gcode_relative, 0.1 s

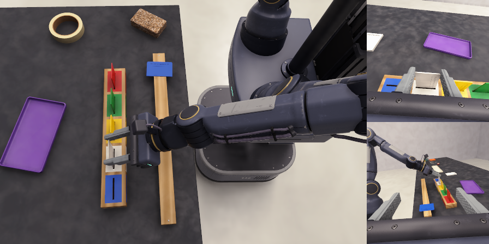R 441 -151 226, 4 100 -7, 100 -4 -3, 110. L 531 327 106, 85 5 -53, 6 -100 0, 49. Camera 410 533 764, -7 -38 -92, -100 2 6

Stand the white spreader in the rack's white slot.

T2 G91 G1 X0.4 Y-0.3 Z-2.3 A0.0 B0.0 C0.0 S42.9
